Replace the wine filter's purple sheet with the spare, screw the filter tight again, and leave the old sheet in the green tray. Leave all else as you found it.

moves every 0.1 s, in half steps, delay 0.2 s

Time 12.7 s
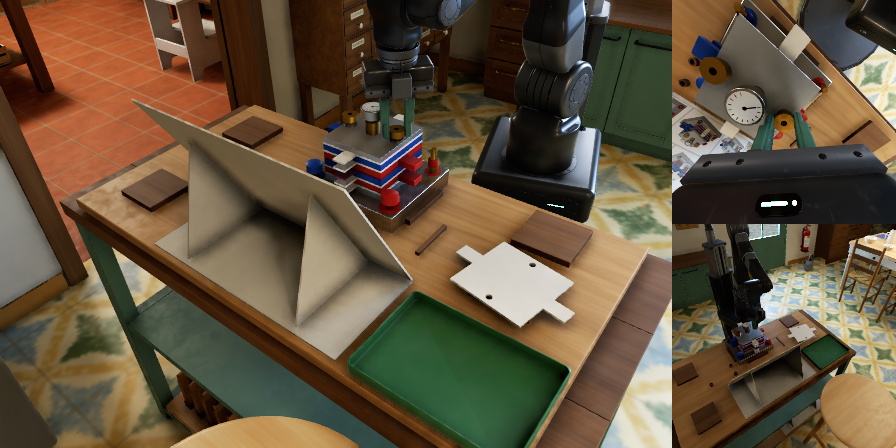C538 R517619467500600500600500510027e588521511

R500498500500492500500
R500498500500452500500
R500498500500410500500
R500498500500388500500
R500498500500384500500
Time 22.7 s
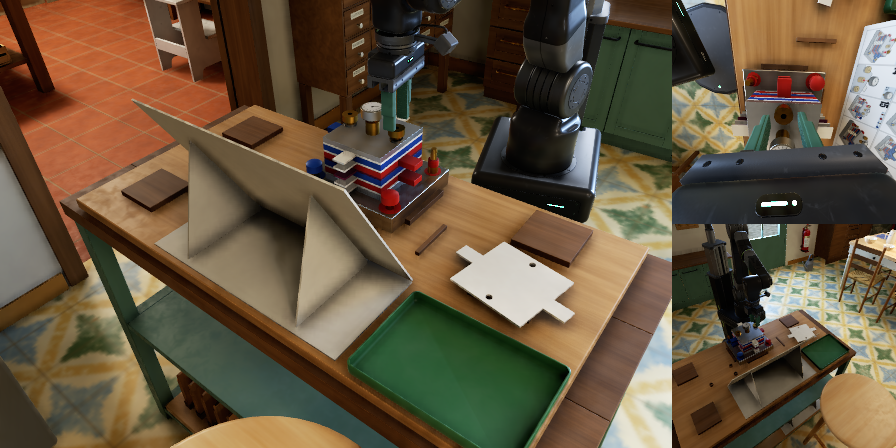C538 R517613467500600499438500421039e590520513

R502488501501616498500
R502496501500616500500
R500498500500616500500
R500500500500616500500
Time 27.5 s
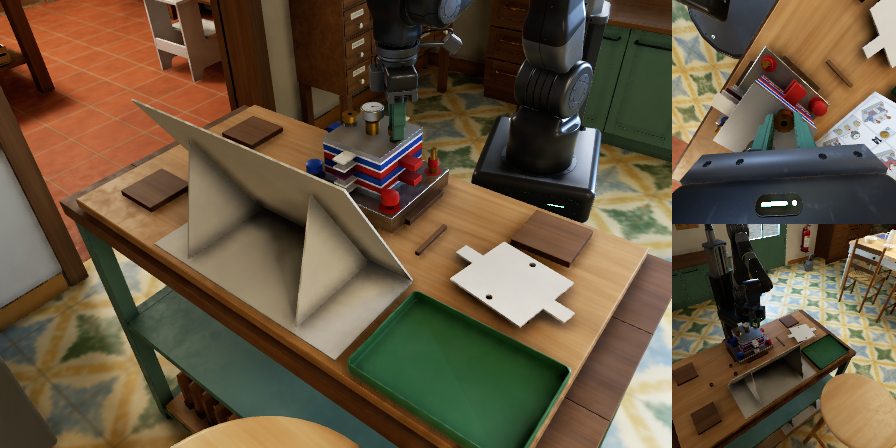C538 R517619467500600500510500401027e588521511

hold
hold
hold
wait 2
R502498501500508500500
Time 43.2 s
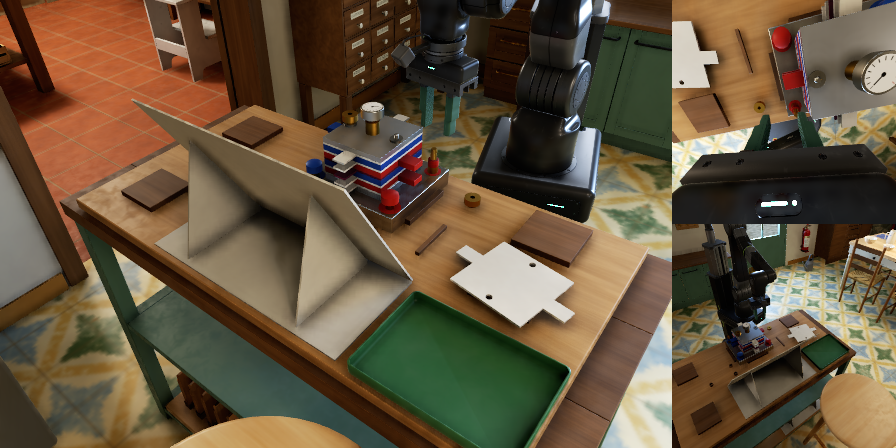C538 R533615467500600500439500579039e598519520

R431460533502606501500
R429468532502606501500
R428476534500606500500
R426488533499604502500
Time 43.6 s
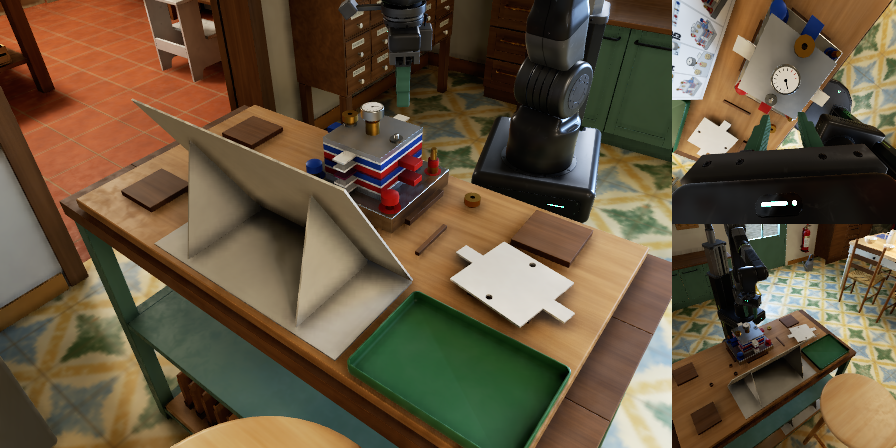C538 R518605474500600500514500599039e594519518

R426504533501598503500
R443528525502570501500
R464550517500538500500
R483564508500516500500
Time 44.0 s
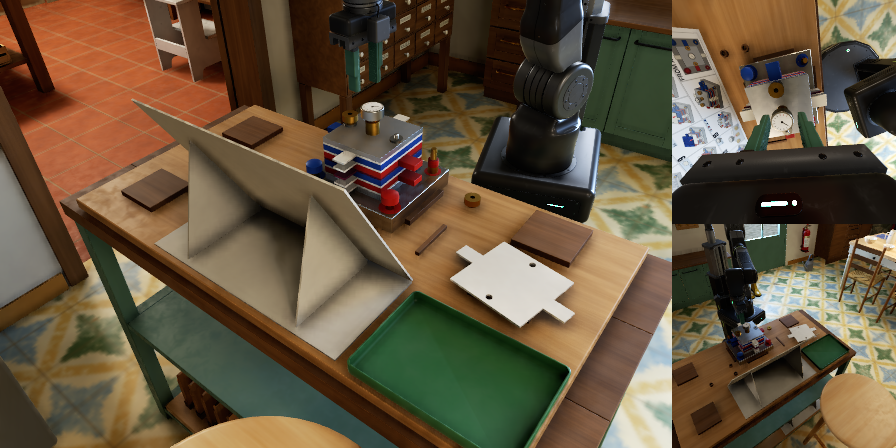C538 R502602481500600500579500562039e585521515

R496566505
R502554501
R504534500501498503461
R503514499
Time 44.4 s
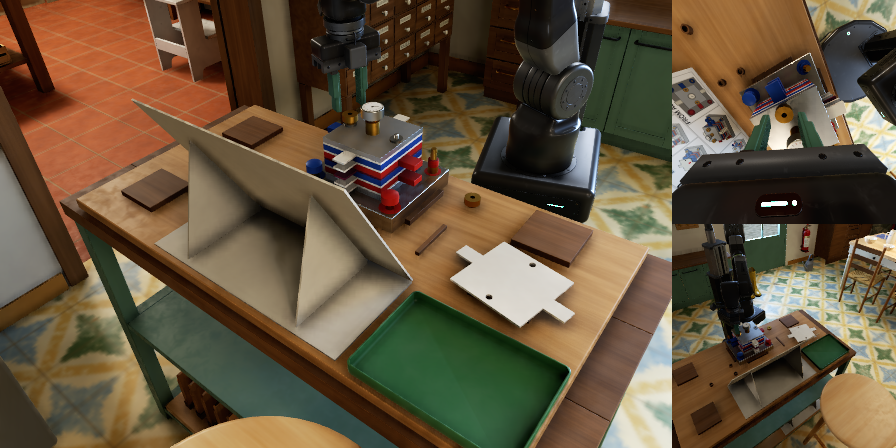C538 R497615484501600500589499546039e578522512

hold
R502498501
hold
hold
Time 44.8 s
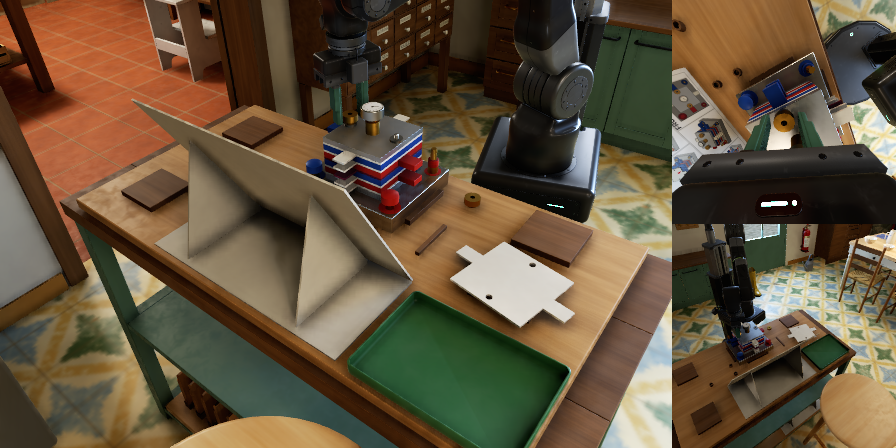C538 R497619484500600501588500547039e577523511

hold
hold
R502500501500456500500
R502500501500412500500
R502500501500396500500
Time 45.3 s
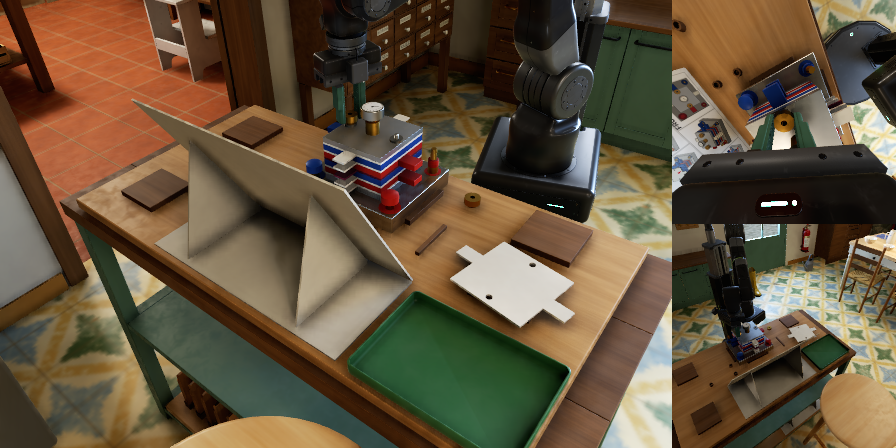C538 R497619484500600501587500550027e577523511

R502500501500394500500
R502500501500394500500
R502500501500394500500
R502500501500394500500
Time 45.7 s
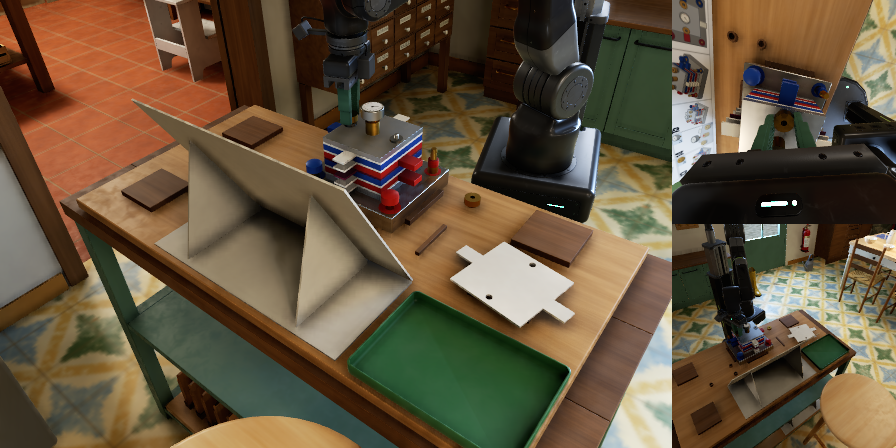C538 R497619484499600500528500596027e577523511

R502500501500394500500
R502500501501394498500
R502500501501394498500
R502500501500394500500
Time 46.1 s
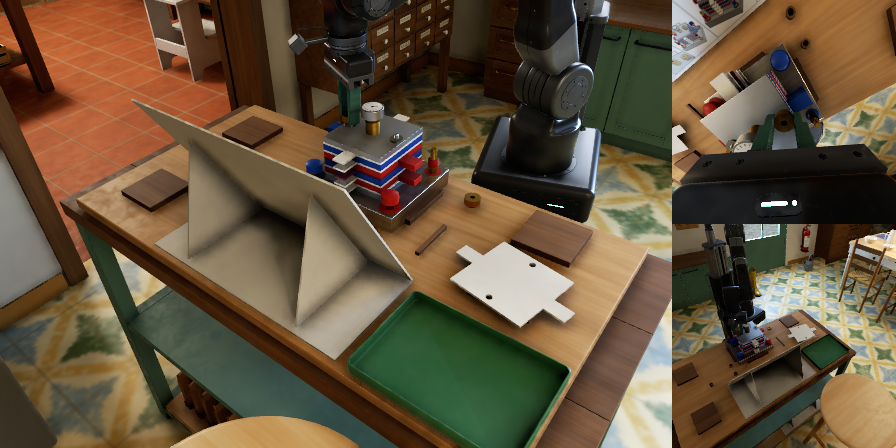C538 R497619484499600500452500588027e577523511

R502500501500392500500
R502500501500392500500
R502500501500394500500
R502500501500394500500
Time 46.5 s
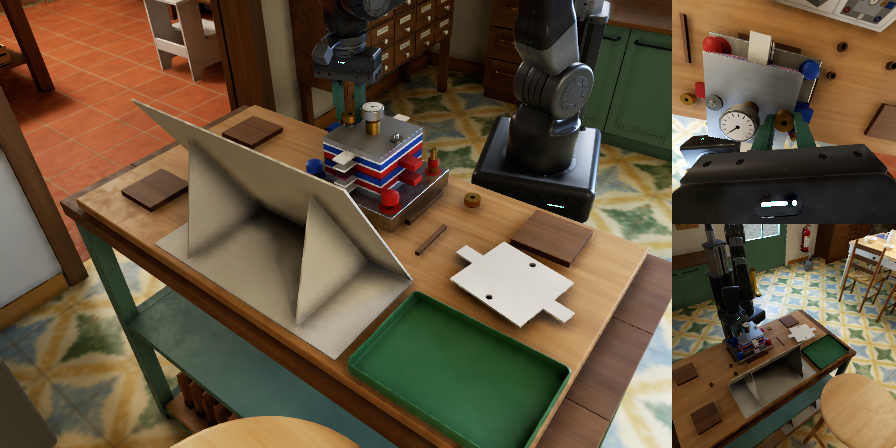C538 R497619484500600500404500527027e577523511

R502500501500394500500
R502500501500394500500
R502500501500394500500
R502500501500394500500
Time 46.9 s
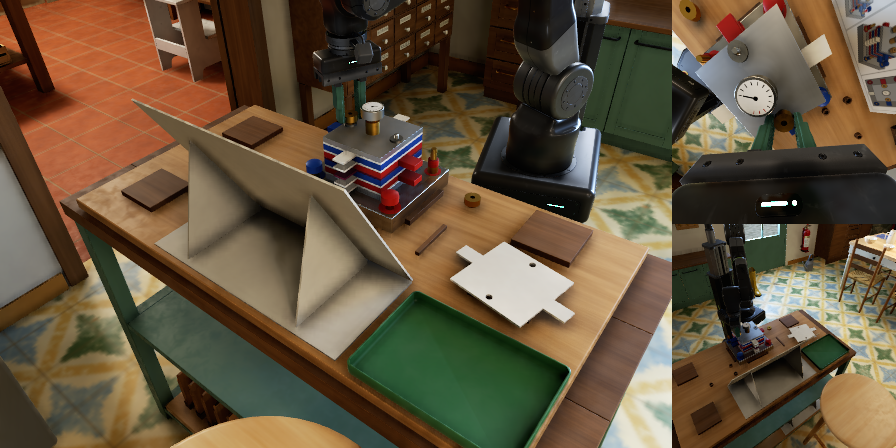C538 R497619484500600500413500452027e577523511

R502500501500394500500
R502500501500394500500
R502500501500400500500
R502500501500438500500
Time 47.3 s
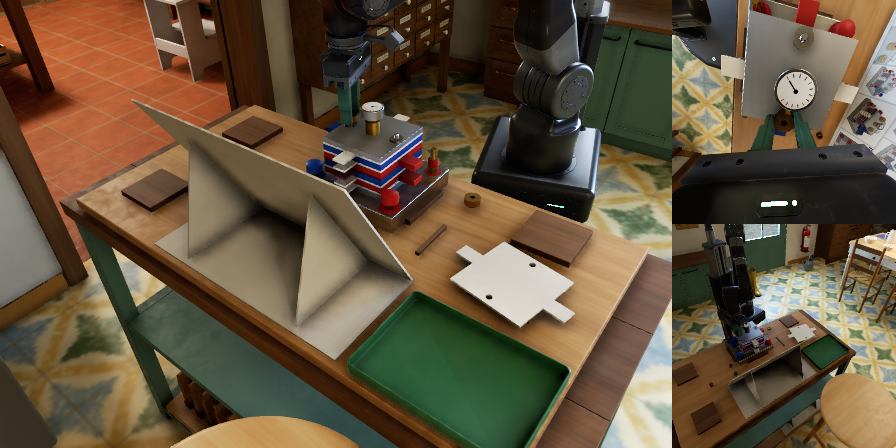C538 R497619484500600500472500404027e577523511

R502500501500478500500
R502500501500496500500
hold
R502500501500500500512
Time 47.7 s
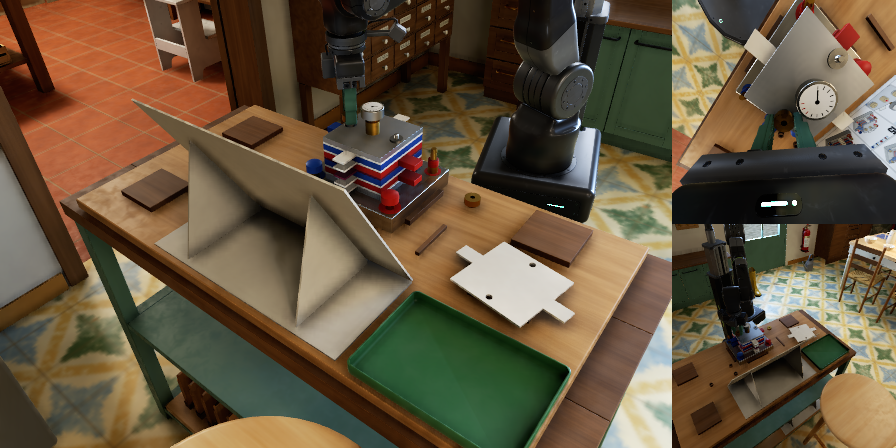C538 R497619484500600500510500400027e577523511

hold
hold
hold
R500496500500508500500
R500488500500548500500
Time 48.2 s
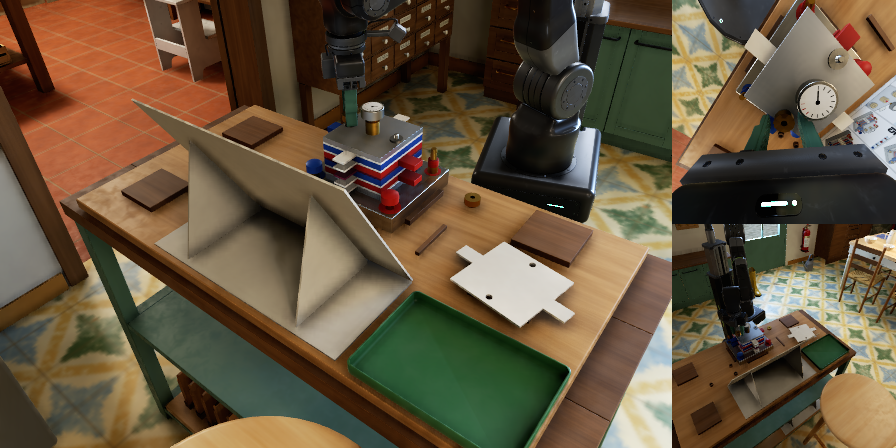C538 R497619484500600500510500400039e577523511

R502480501500590500500
R502468501500612500500
R503460499500616500500
R503458499502616501500
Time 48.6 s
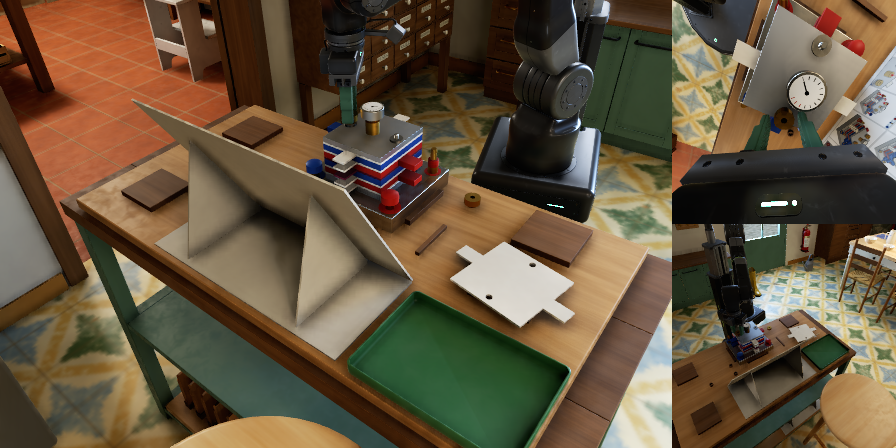C538 R497617484501600500476500403039e577523511

R502464501502614501500
R502476501500616500500
R502488501500616500500
R503496499500616500500
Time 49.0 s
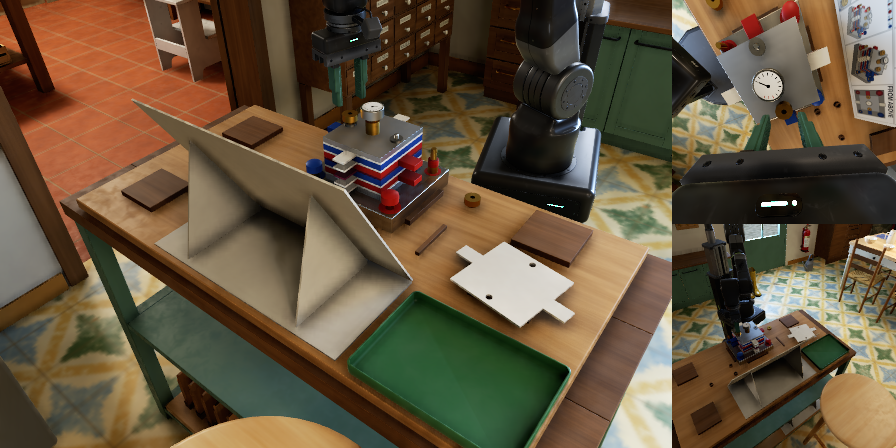C538 R497609484500600500411500454039e580522513

R503498499500616500500
R502500501500616500500
R502500501500616500500
R502500501500616500500
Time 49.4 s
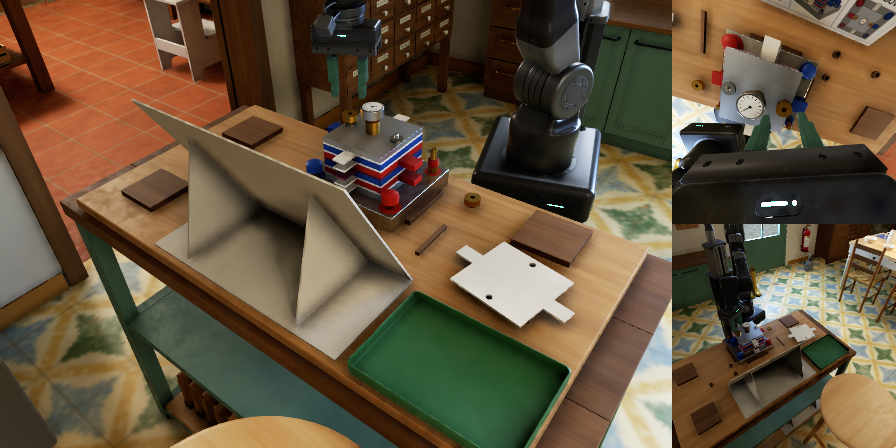C538 R497608484500600500407500538039e581522513

R502498501500614500500
R502500501500614500500
R502506501500616500500
R503518499500616500500
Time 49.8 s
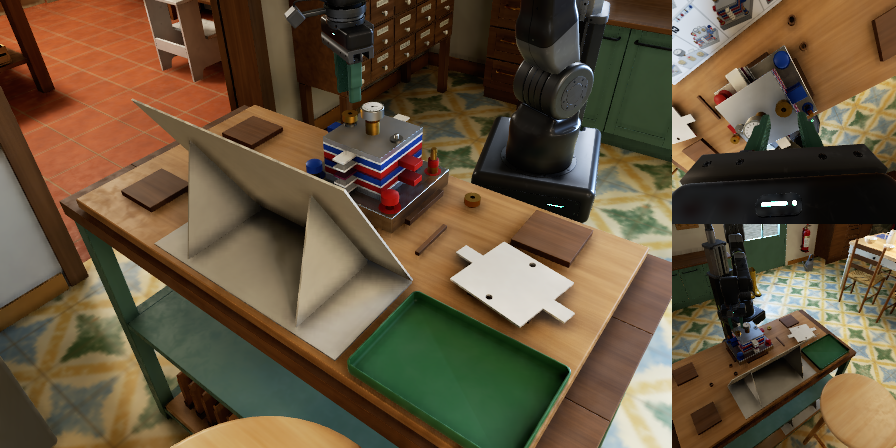C538 R497608484500600500467500595039e580522513

R503528499500616500500
R502538501500616500500
R502540501499616502500
R502534501499616502500
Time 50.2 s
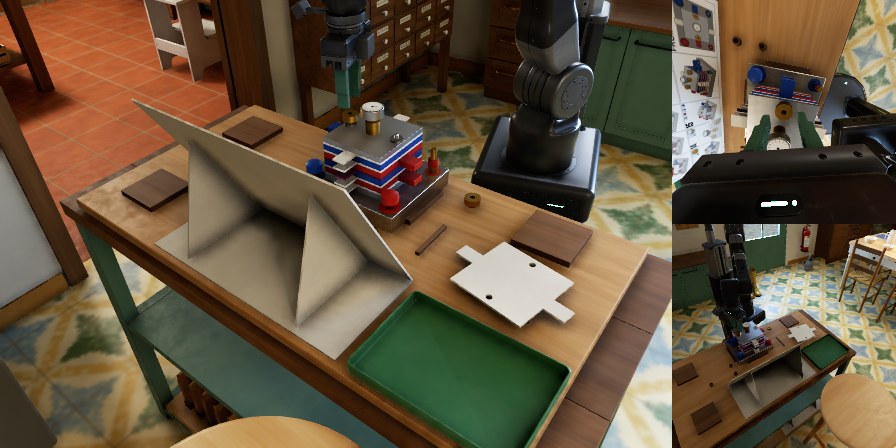C538 R497611484500600500550500587039e579522512

R503522499500608500461
R502512501500568500500
hold
R502498501500504500500
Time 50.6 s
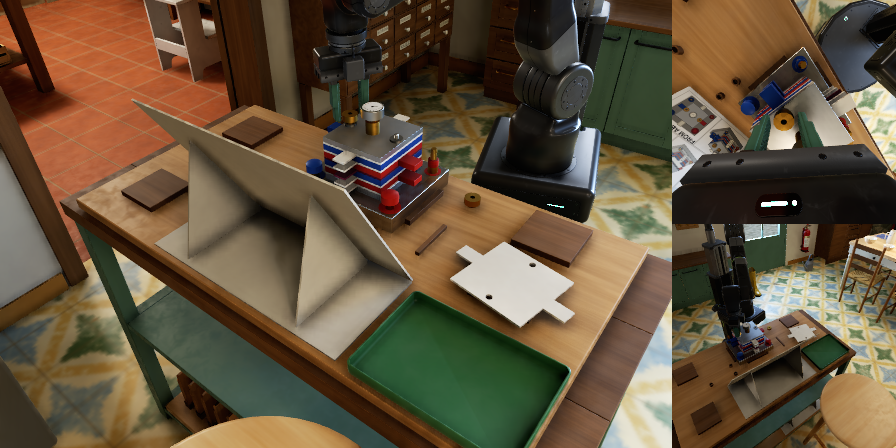C538 R497619484500600500598500521039e577523511

hold
hold
R503498499500492500500
R503498499500452500500
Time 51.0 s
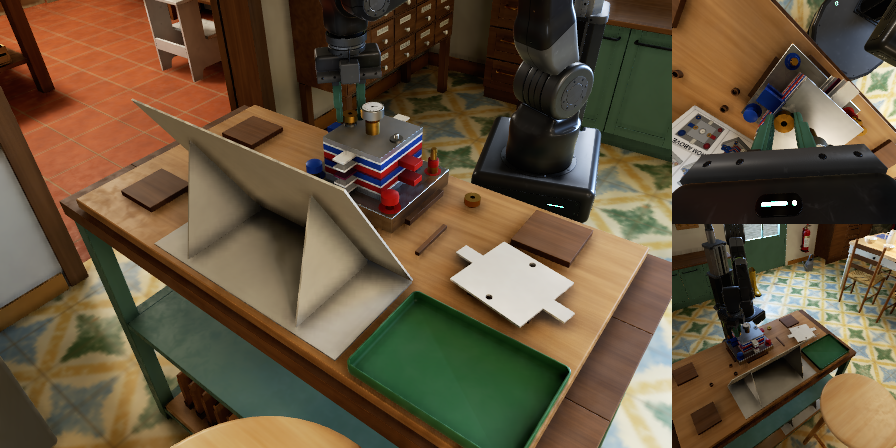C538 R497619484500600500600500510027e577523511

R503498499500410500500
R503498499500388500500
R503498499500384500500
R503498499500384500500
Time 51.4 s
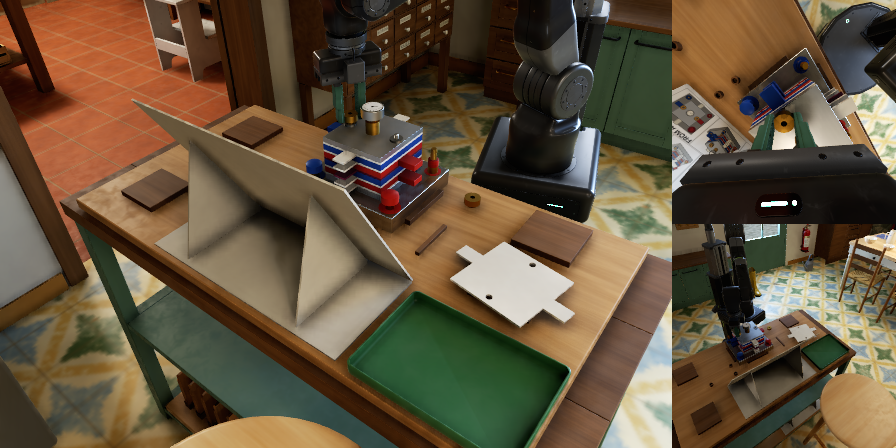C538 R497619484500600500591500542027e577523511

R502498501500384500500
R502498501500384500500
R502498501500384500500
R504498502500384500500
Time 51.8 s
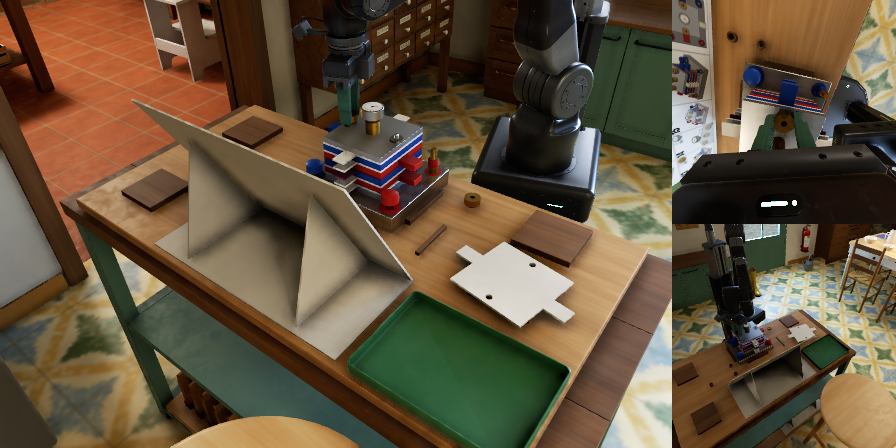C538 R497619484500600500527500596027e577523511

R504498502500384500500
R504498502500384500500
R504498502500384500500
R504498502500384500500
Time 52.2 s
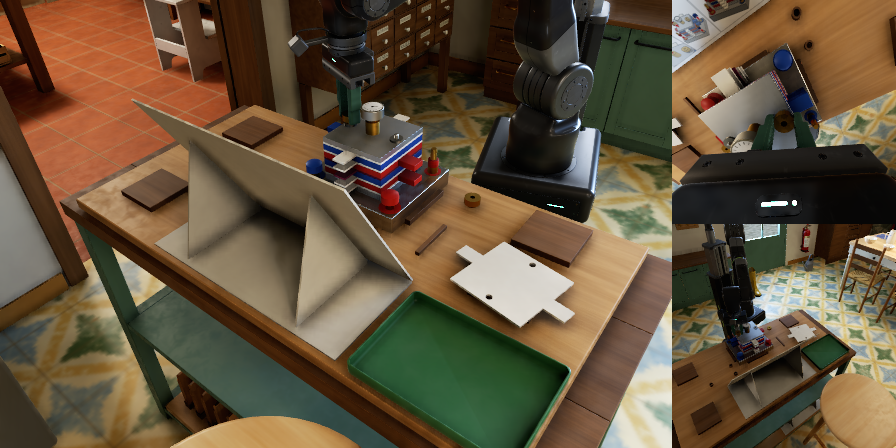C538 R497619484500600500445500584027e577523511

R504498502500384500500
R502498501500384500500
R501498503500384500500
R501498503500384500500
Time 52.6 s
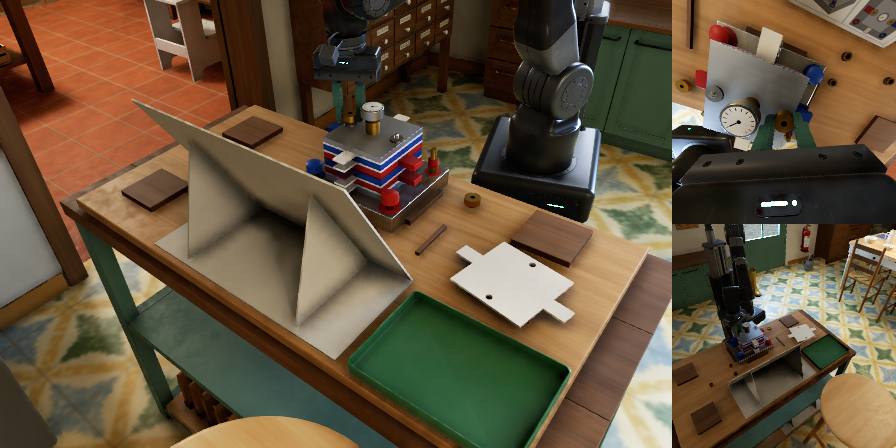C538 R497619483500600500401500513027e577523511

R501498503500384500500
R501498503500384500500
R501498503500384500500
R501498503500386500500
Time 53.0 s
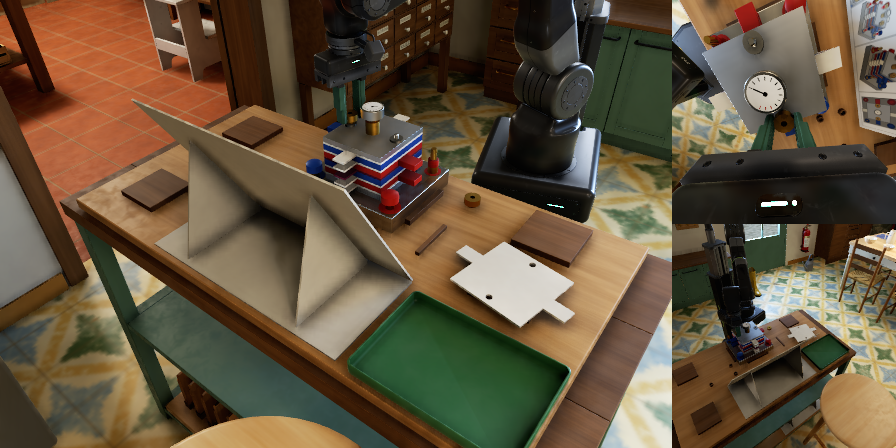C538 R497619483500600500425500434027e577523511

R501498503500392500500
R500498500500432500500
R500498500500474500500
hold
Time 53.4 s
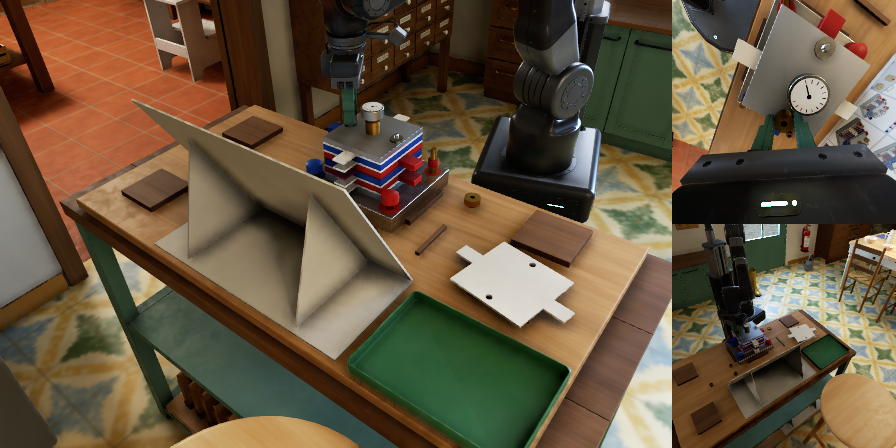C538 R497619484500600500499500400027e577523511

hold
R500498500500502500512
hold
hold
hold
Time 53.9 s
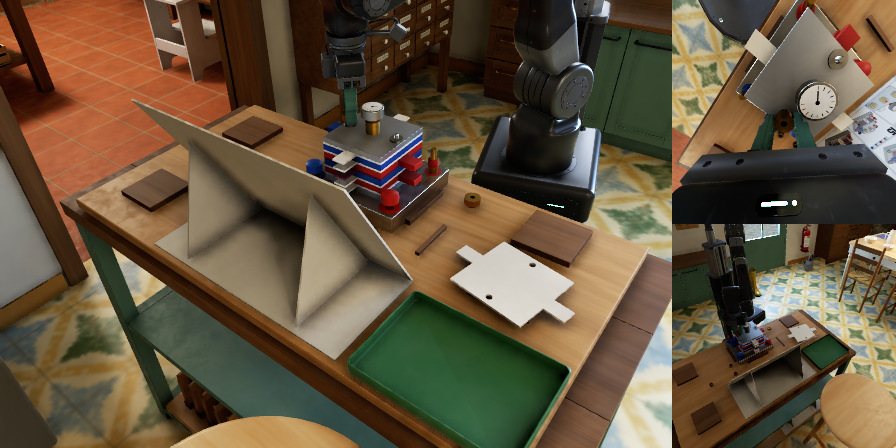C538 R497619484500600500510500401027e577523511

hold
hold
R502498501500508500500
R502490501500548500500
R502480501500590500500
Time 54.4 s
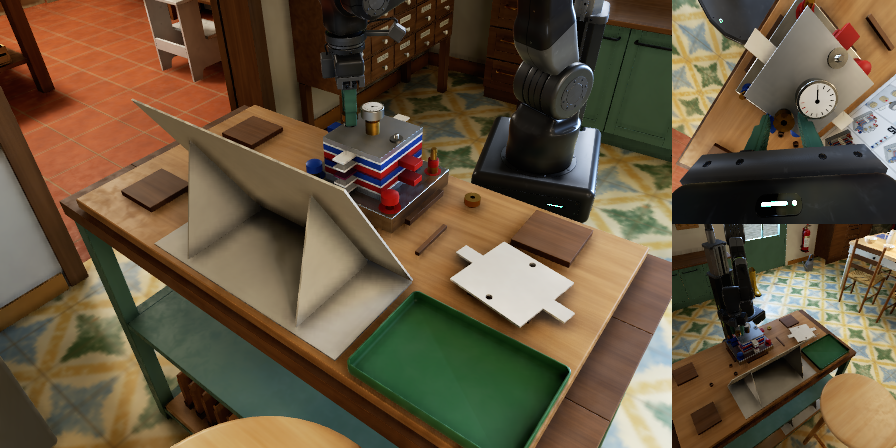C538 R497619484500600500510500400039e577523511

R502468501500612500500
R502460501500616500500
R503458499500616500500
R503462499500616500500
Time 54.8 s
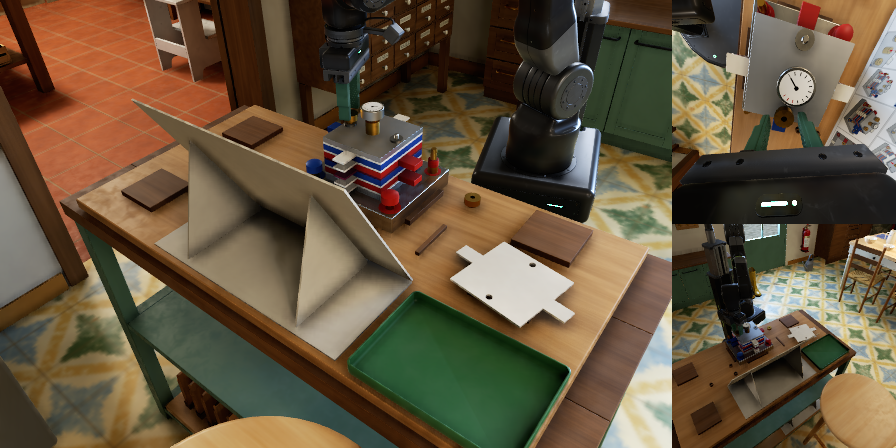C538 R497615484501600500456500410039e578522512

R502474501500616500500
R502488501500614500500
R502496501500614500500
R503498499501616498500
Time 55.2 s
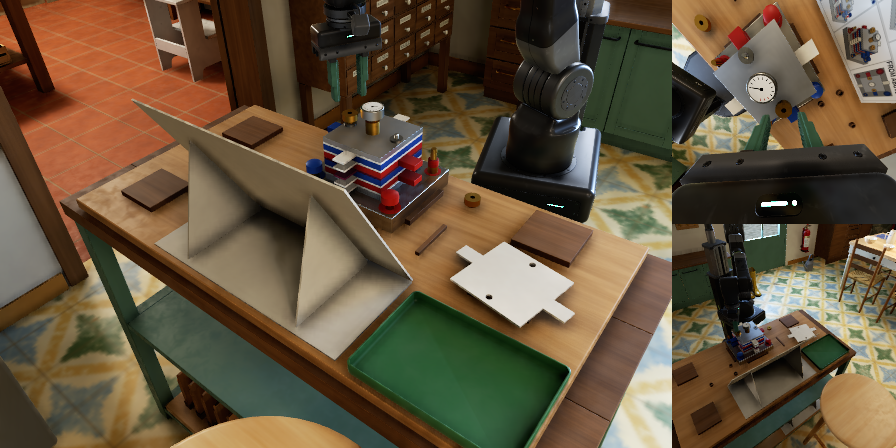C538 R497608484500600499403500475039e581522513

R502500501501616498500
R502500501500616500500
R502500501500616500500
R503498499500616500500
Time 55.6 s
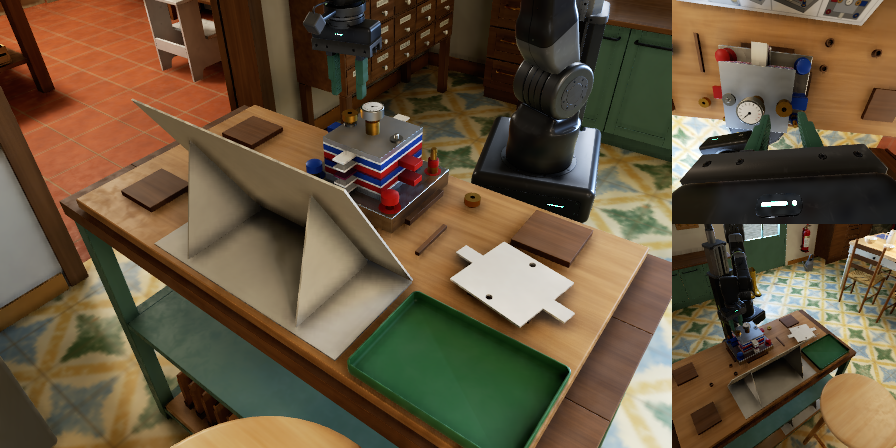C538 R497607484500600500417500556039e580522513

R503502499500616500500
R502506501500616500500
R502516501500616500500
R502528501500616500500
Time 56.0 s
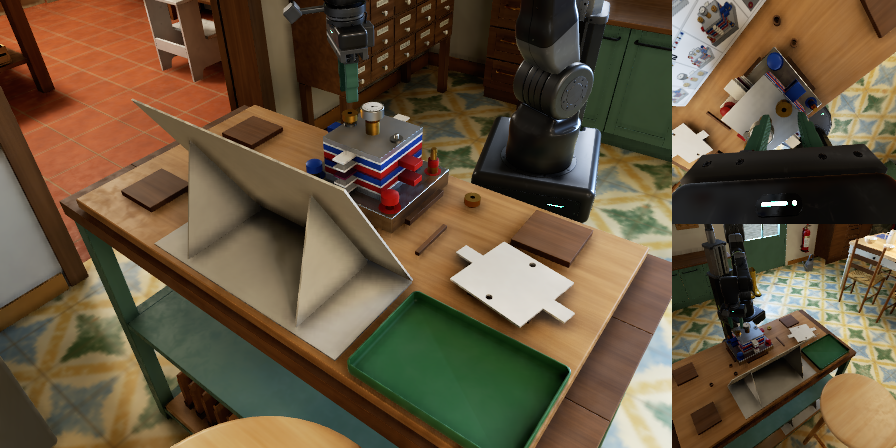C538 R497608484500600500488500599039e581522513

R502538501500616500500
R502540501500616500500
R502534501500614500500
R503524499499608502461
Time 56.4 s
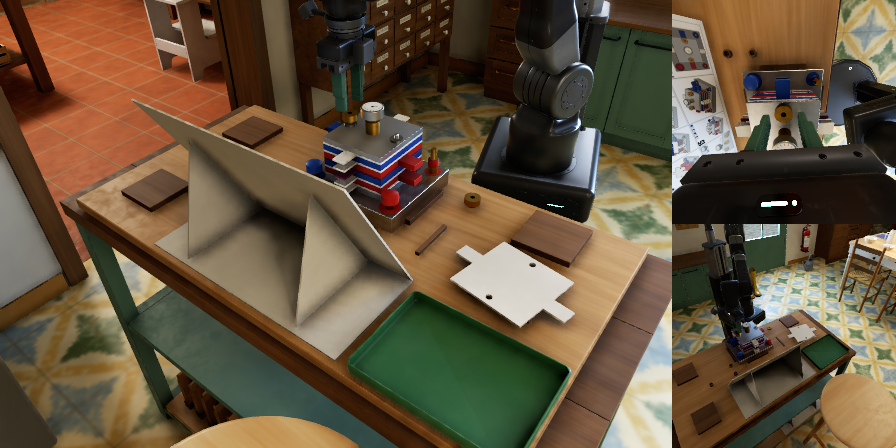C538 R497613484500600500568500574039e579522512

R503512499500568500500
R502502501500526500500
hold
R502498501
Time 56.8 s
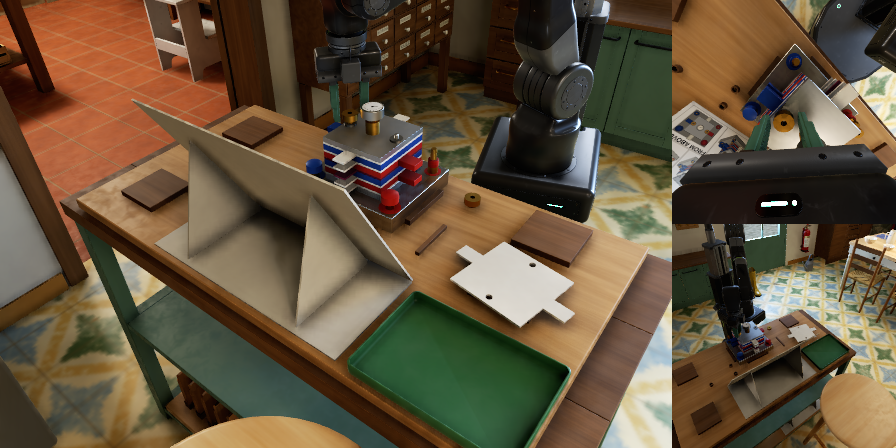C538 R497619484500600500599500512039e577523511

hold
R503498499500490500500
R503498499500452500500
R503498499500410500500
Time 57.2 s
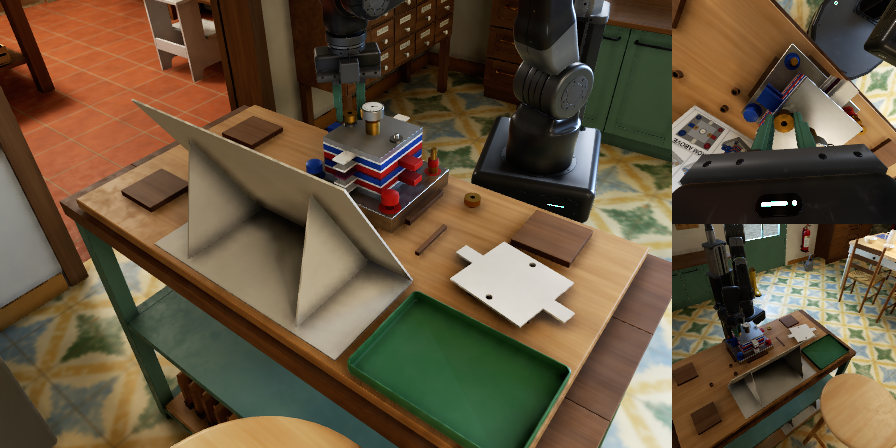C538 R497619484500600500600500509027e577523511

R503498499500388500500
R503498499500384500500
R502498501500384500500
R502498501500384500500
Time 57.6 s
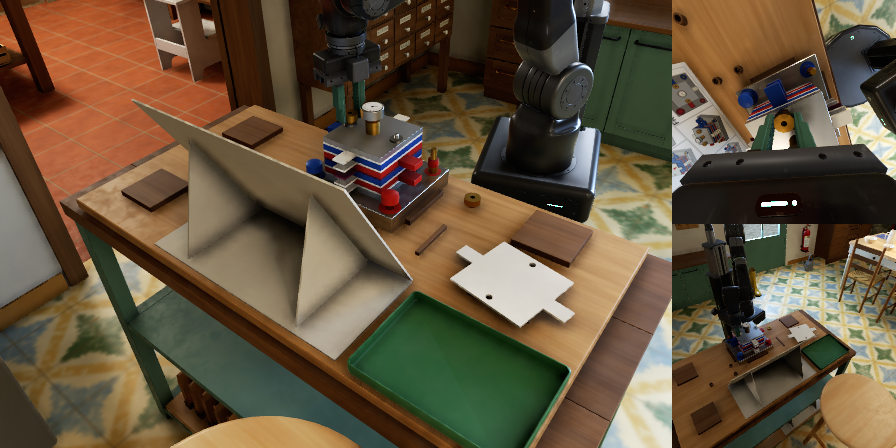C538 R497619484500600500580500560027e577523511

R502498501500384500500
R502498501500384500500
R502498501500384500500
R504498502500384500500
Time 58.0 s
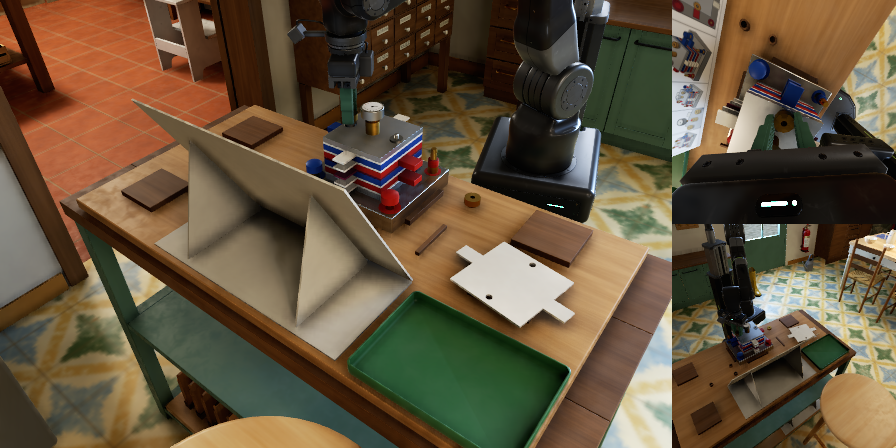C538 R497619484500600500506500600027e577523511

R504498502500384500500
R504498502500384500500
R504498502500384500500
R502498501500384500500
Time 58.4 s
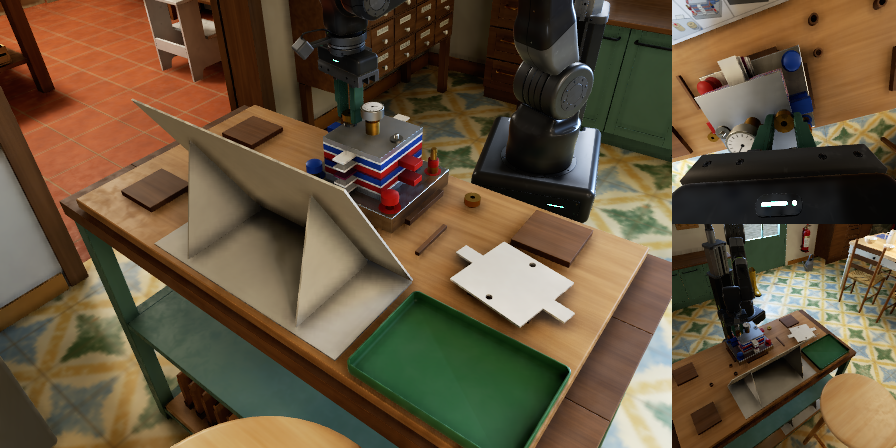C538 R497619483500600500429500570027e577523511

R502498501500384500500
R501498503500384500500
R501498503500384500500
R501498503500384500500
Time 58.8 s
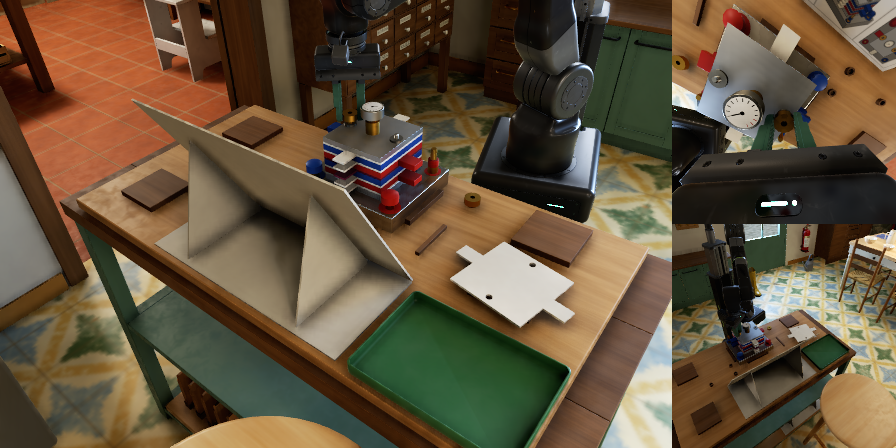C538 R497619483500600500400500492027e577523511

R501498503500386500500
R501498503500386500500
R501498503500384500500
R501498503500392500500
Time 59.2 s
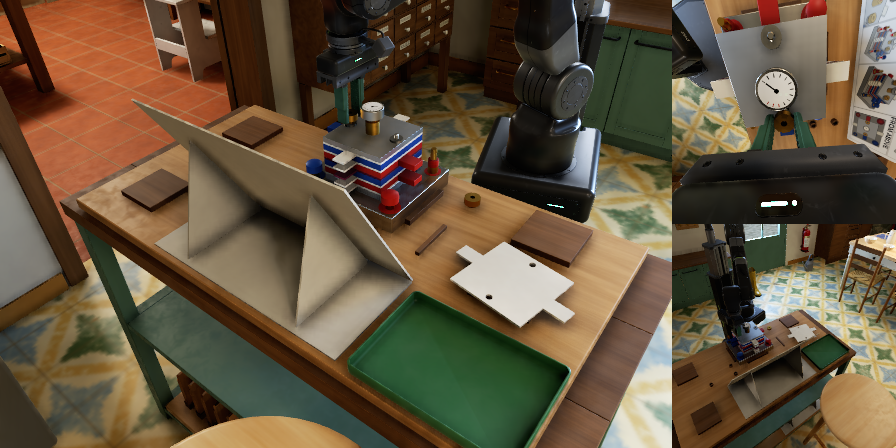C538 R497619484500600500441500420027e577523511

R500498500500432500500
R500498500500474500500
hold
hold
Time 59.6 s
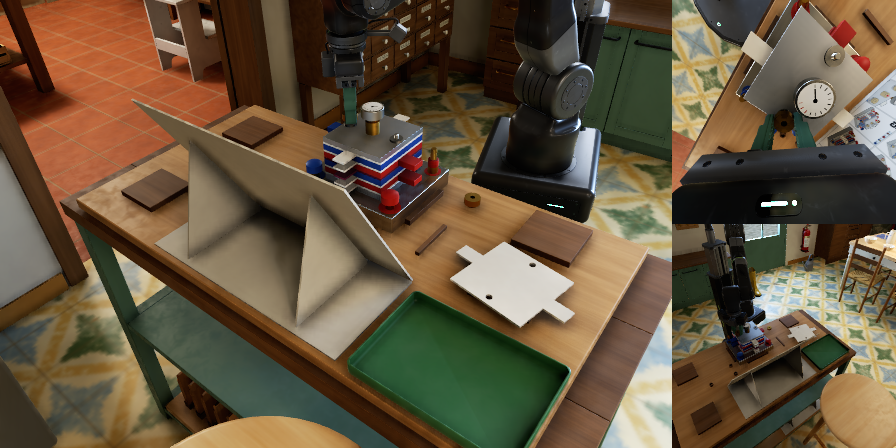C538 R497619484500600500508500400027e577523511

R500498500500500500512
hold
hold
hold
R502498501500510500500
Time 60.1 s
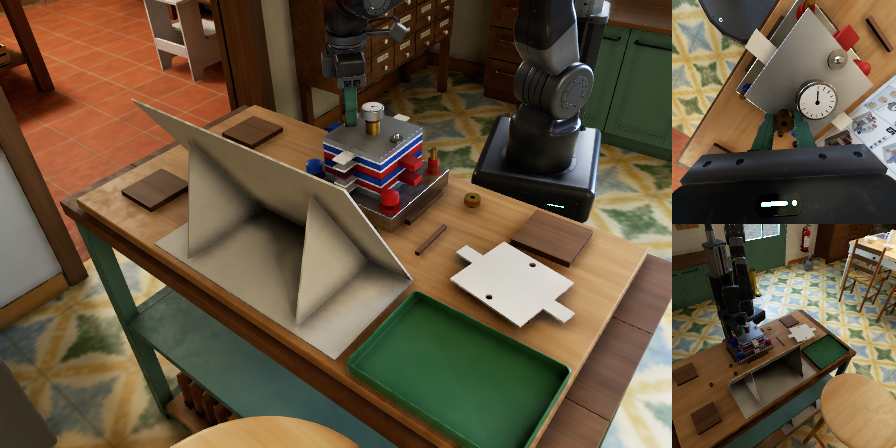C538 R497619484500600500511500401033e577523511

R502490501500548500500
R502480501500590500500
R502468501500612500500
R502460501500616500500
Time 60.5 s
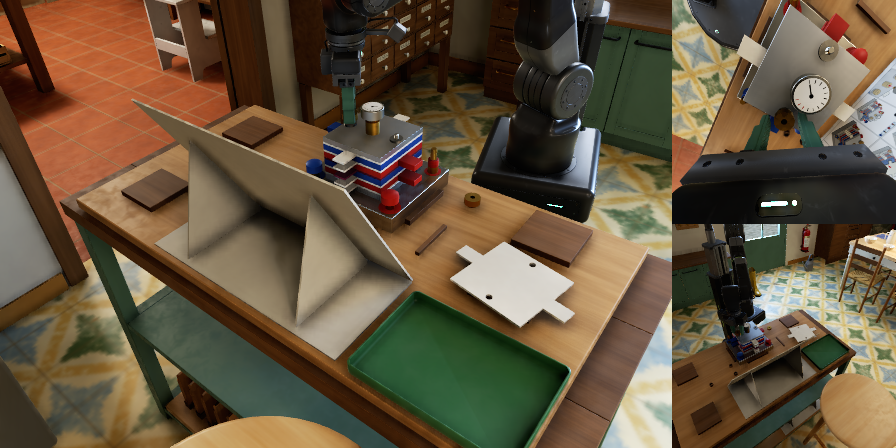C538 R497617484500600500487500401039e577523511

R503458499500616500500
R503464499501616498500
R502476501500616500500
R502488501500616500500
